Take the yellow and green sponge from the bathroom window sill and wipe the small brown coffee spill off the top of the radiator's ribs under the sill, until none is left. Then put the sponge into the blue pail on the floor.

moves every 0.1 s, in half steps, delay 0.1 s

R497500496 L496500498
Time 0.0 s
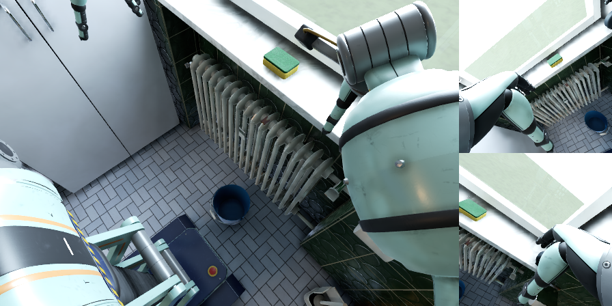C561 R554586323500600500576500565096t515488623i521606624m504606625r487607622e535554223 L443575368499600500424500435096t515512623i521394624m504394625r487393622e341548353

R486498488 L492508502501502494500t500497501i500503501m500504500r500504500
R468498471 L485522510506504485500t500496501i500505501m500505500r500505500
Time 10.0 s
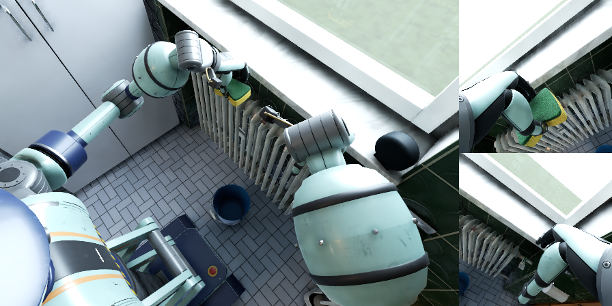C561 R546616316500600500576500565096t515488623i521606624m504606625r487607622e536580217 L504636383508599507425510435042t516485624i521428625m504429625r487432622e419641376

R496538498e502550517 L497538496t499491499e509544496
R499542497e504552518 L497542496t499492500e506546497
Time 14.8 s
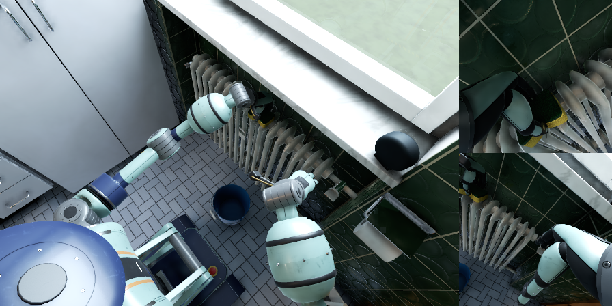C561 R546673316500600500576500565096t515488623i521606624m504606625r487607622e535640217 L535701410508599506424510436045t516487625i521427626m504428626r487432622e440688365

hold
L495500497
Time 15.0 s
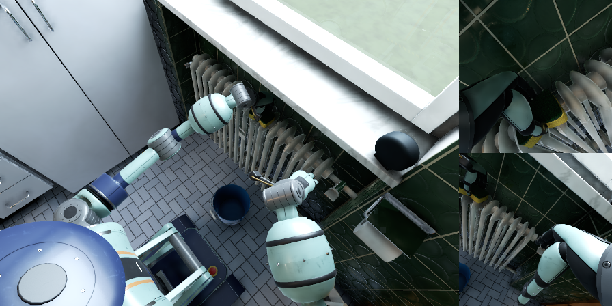C561 R546673316500600500576500565096t515488623i521606624m504606625r487607622e535640217 L536701410508599506424510436045t516487625i521427626m504428626r487432622e441688365

hold
L496500498
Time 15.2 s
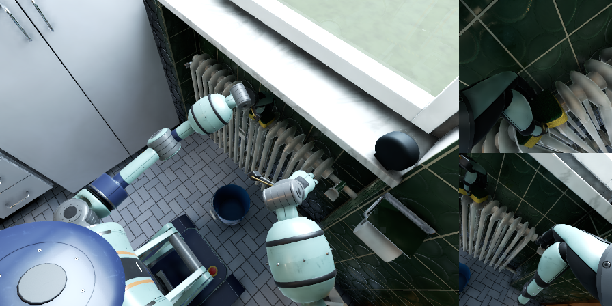C561 R546673316500600500576500565096t515488623i521606624m504606625r487607622e535640217 L536701410508599507424511436045t516487625i521427626m504428626r487432622e441688365

hold
L500500500
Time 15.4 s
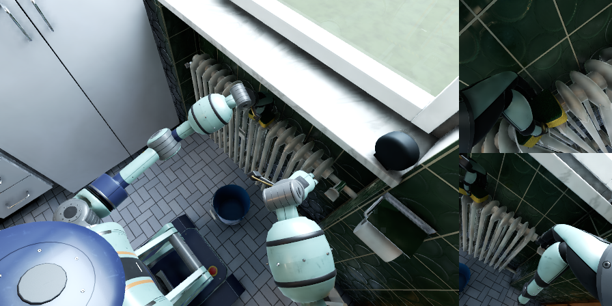C561 R546673316500600500576500565096t515488623i521606624m504606625r487607622e535640217 L536701410508599506424510436045t516487625i521427626m504428626r487432622e441688365

L505502503
L510502507
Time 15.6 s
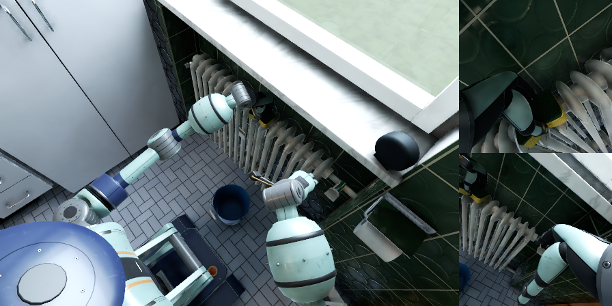C561 R546673316500600500576500565096t515488623i521606624m504606625r487607622e535640217 L536701411508599506424510435045t516487625i521427626m504428626r487432622e441688365

L511500508
L508500507
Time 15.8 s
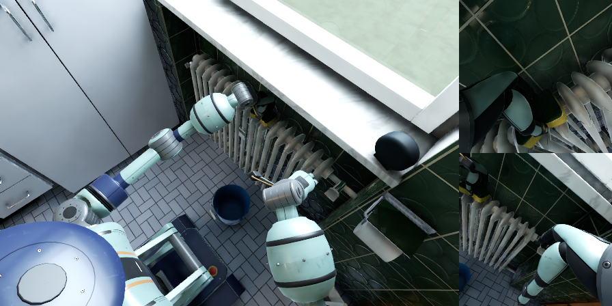C561 R546673316500600500576500565096t515488623i521606624m504606625r487607622e535640217 L538702412508599506424510436045t516487625i521427626m504428626r487432622e443686364

L498502499
L486500488
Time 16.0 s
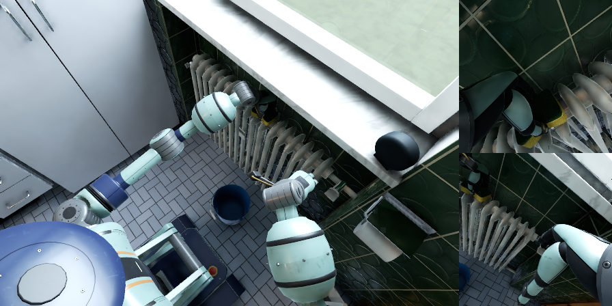C561 R546673316500600500576500565096t515488623i521606624m504606625r487607622e535640217 L539702413508599506424510436045t516487625i521427626m504428626r487432622e444684362

L475500479
R498498499 L470502475
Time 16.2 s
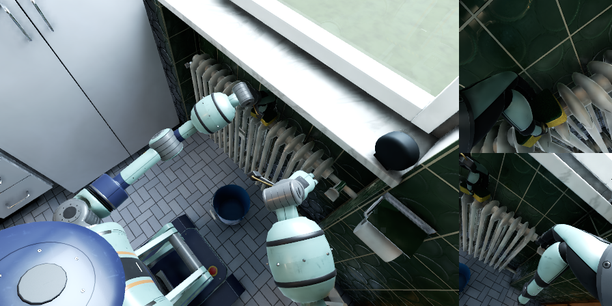C561 R546673316500600500576500565096t515488623i521606624m504606625r487607622e535640217 L537702412508599507424511436045t516487625i521427626m504428626r487432622e443685363

L472502476
L480504482
